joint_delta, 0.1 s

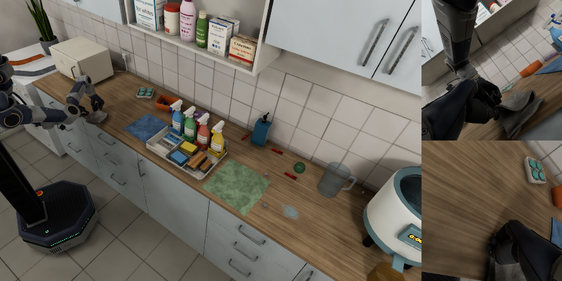R joints -24 63 -53 44 33 -88 47, 484 140 14, -41 -17 -89, 89 13 -44, 0, tips 9 44 123, 19 46 124, 6 45 63, -10 43 56, -22 42 51. L joints -28 -16 -22 103 -94 -63 91, 425 82 58, 75 19 -63, -61 -16 -77, 0, tips 15 -39 126, 17 -53 126, 7 -45 63, -10 -42 57, -21 -41 51. Torso joints 636. Base. Camera 334 -1471 1197, 41 58 -70, 85 -52 7

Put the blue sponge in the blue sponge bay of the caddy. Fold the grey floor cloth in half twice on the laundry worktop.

R500499500499500502500500t508511497i501491495m500500500r500500500l501500501 L497552454463517419482500t501482494i502516494m500500500r500499499l500500500 B500500500
